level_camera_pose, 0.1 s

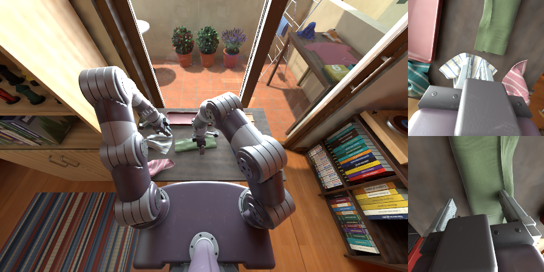R -19 744 403, 1 100 -1, -14 2 99, 94. L -208 659 446, 25 97 8, 13 5 -99, 20. Base. Head 0 57. Camera 769, 0 84 54, 100 0 0
R495686351501600499486502599094 L448665361525597508513505401020 B500500500 E500500

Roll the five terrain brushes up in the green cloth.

R495687352500600499486501599094 E499500
